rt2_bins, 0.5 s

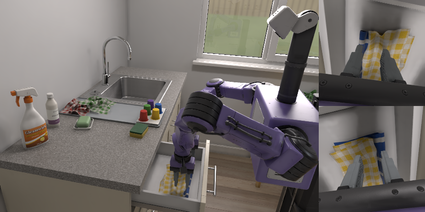R 376 -127 828, -6 0 -100, -100 2 6, 36. L 382 52 827, -5 0 -100, 100 -2 -5, 36. Base. Camera 326 902 1555, 17 -90 -41, -98 -21 4

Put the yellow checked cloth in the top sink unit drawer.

0 130 128 142 128 127 128 156 131 128 142 128 126 128 157 128 128 128
